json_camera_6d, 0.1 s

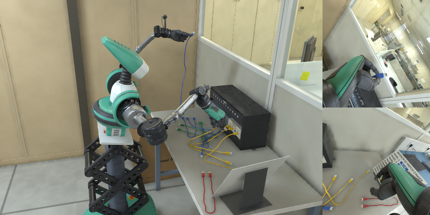R 294 98 1561, 8 82 57, 90 18 -40, 14, tips 15 26 124, 15 67 125, 7 44 74, -10 40 66, -21 39 59. L 195 -484 2019, 92 24 -31, -35 16 -92, 1, tips 13 -36 123, 16 -58 125, 7 -45 63, -10 -42 56, -22 -42 51. Base. Camera 1776, 0 -91 -41
{"right": {"position": [0.294, 0.098, 1.561], "rotation": [0.431, -0.543, 0.721, 0.899, 0.183, -0.399], "gripper": 0.014, "thumb": [0.015, 0.026, 0.124], "index": [0.015, 0.067, 0.125], "middle": [0.007, 0.044, 0.074], "ring": [-0.010, 0.040, 0.066], "little": [-0.021, 0.039, 0.059]}, "left": {"position": [0.195, -0.484, 2.019], "rotation": [0.176, -0.958, -0.229, -0.353, 0.155, -0.922], "gripper": 0.001, "thumb": [0.013, -0.036, 0.123], "index": [0.016, -0.058, 0.125], "middle": [0.007, -0.045, 0.063], "ring": [-0.010, -0.042, 0.056], "little": [-0.022, -0.042, 0.051]}, "base": [0.000, 0.000, 0.000]}

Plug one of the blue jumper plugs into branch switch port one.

{"right": {"position": [0.294, 0.098, 1.561], "rotation": [0.431, -0.543, 0.721, 0.899, 0.183, -0.399], "gripper": 0.015, "thumb": [0.015, 0.027, 0.125], "index": [0.015, 0.067, 0.125], "middle": [0.006, 0.043, 0.074], "ring": [-0.010, 0.040, 0.066], "little": [-0.021, 0.039, 0.059]}, "left": {"position": [0.195, -0.484, 2.019], "rotation": [0.176, -0.957, -0.229, -0.353, 0.155, -0.923], "gripper": 0.000, "thumb": [0.017, -0.055, 0.115], "index": [0.020, -0.037, 0.115], "middle": [0.007, -0.045, 0.063], "ring": [-0.011, -0.042, 0.056], "little": [-0.021, -0.041, 0.052]}, "base": [0.000, 0.000, 0.000]}
